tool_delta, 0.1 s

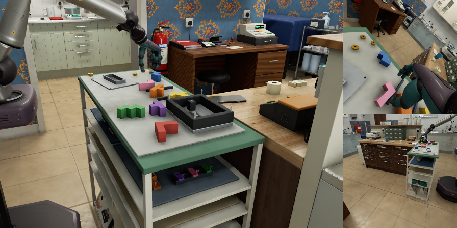R -94 322 1278, 0 100 0, 72 1 69, 61, tips 15 9 124, 24 85 125, 6 84 125, -10 40 66, -22 39 60. Base. Camera 1294, 1 40 92, 100 -2 0

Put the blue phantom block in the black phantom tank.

R548564499499499493501t500500500i500500500m500500500r500500501l500500500
